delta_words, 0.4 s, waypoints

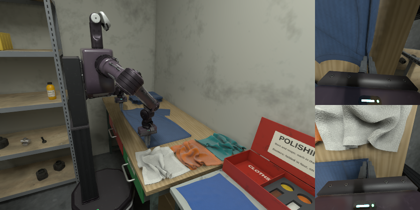R -47 588 895, 1 100 1, -89 2 -45, 3. L -331 587 1473, 2 100 1, -90 2 -44, 3. Base. Camera 1441, 1 34 94, 100 -3 0

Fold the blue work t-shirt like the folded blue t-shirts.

R left 10 down 10 near 6 tipnear 1 tipleft 1 close 3 L left 11 down 11 near 5 tipleft 1 close 3 B500500500
